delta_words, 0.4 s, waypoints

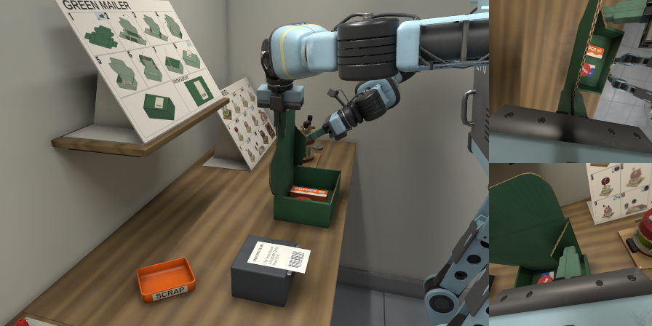R 182 366 1084, -82 54 20, 28 8 96, 0. L 92 299 952, 5 99 14, 94 0 -33, 2. Base. Camera 1286, -1 38 93, 100 2 0

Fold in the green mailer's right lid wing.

R left 37 near 20 tipaway 0 L down 2 ccw 1 close 2 B501500500
